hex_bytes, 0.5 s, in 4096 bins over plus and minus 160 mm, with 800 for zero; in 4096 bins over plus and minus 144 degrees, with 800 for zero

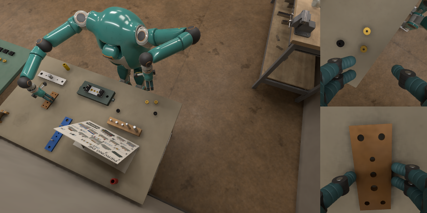R -879 1111 557, 1 100 0, 92 -1 -40, 51, tips 0 -35 146, 12 34 146, -12 34 146. L -90 913 561, 0 100 0, -14 0 99, 52, tips 0 35 146, 12 -34 146, -12 -34 147. Base. Camera 1983, -2 92 40, 100 2 0

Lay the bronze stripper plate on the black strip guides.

800800800800800800B398008417F48007D58018007D6801800800800800800800968800800800800800800800800800800800800
